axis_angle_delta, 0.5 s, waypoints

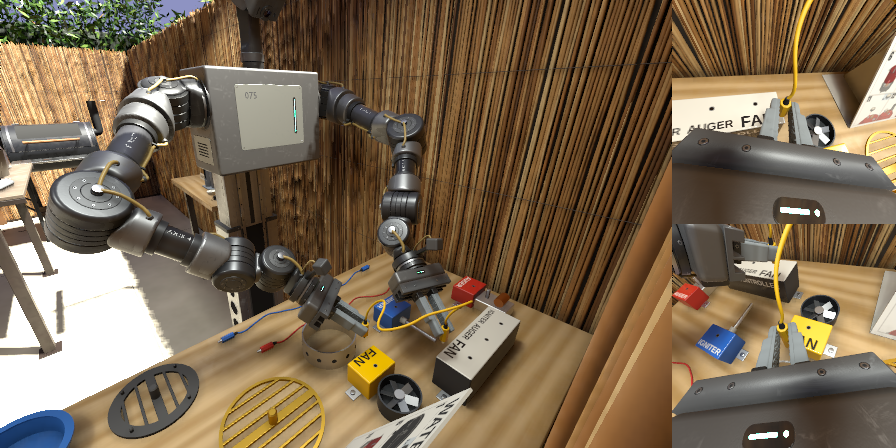R 612 -133 922, 73 46 -50, 53 -85 0, 13. L 738 -50 948, 80 -33 -50, -39 -92 0, 14. Base. Camera 922 -494 1346, -67 63 -39, 69 73 0

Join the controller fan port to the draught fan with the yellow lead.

right position: 0.8 -0.3 -0.2; rotation: -0.96 0.03 0.28 0.2; gripper: 0.0
left position: 0.8 0.7 -0.2; gripper: 0.0
base: 0.0 0.0 0.0
